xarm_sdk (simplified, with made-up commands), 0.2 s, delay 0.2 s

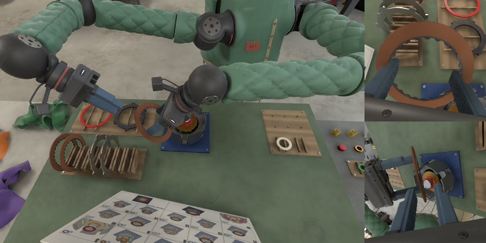R 494 -657 265, 21 64 -74, -23 -70 -67, 26. L 516 -560 194, -23 -65 -73, -88 46 -13, 73. Camera 838 -536 629, -56 10 -82, 24 97 -5
right.set_servo_cartesian([493.9, -656.8, 265.4, -137.7, -0.1, -18.4])
right.set_gripper_position(199)
left.set_servo_cartesian([515.8, -560.3, 194.4, -169.7, -42.2, -124.6])
left.set_gripper_position(561)

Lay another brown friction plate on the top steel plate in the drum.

right.set_servo_cartesian([504.0, -699.9, 235.7, -153.5, 0.1, -18.4])
right.set_gripper_position(173)
left.set_servo_cartesian([498.3, -515.2, 161.9, -174.7, -26.8, -121.7])
left.set_gripper_position(579)
